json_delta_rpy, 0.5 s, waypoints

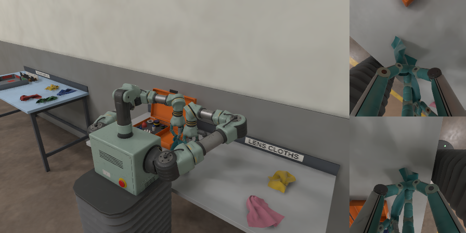R 424 -93 215, 0 0 -100, -86 51 0, 0, tips 0 -9 144, 7 -1 142, -6 5 143. L 479 34 218, 0 0 -100, 99 -16 0, 0, tips 0 8 144, 7 0 143, -7 -5 144. Base. Camera -569 -685 966, 74 52 -43, 58 -81 1

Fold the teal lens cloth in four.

{"right": {"position": {"x": -43.0, "y": 0.0, "z": 70.0}, "rotation": {"roll": 0.1, "pitch": 0.4, "yaw": 18.5}, "thumb": {"thumb_x": 0.0, "thumb_y": 10.3, "thumb_z": -5.8}, "index": {"index_x": -14.1, "index_y": -4.0, "index_z": -8.1}, "middle": {"middle_x": 13.8, "middle_y": -10.0, "middle_z": -10.0}}, "left": {"position": {"x": -69.8, "y": 11.6, "z": 60.0}, "rotation": {"roll": 0.1, "pitch": 0.3, "yaw": 4.0}, "thumb": {"thumb_x": 0.0, "thumb_y": -10.4, "thumb_z": -6.3}, "index": {"index_x": -15.1, "index_y": 4.3, "index_z": -9.4}, "middle": {"middle_x": 15.1, "middle_y": 9.2, "middle_z": -10.6}}, "base": {"forward": 0.0, "left": -0.4, "turn_left": 0.0}}
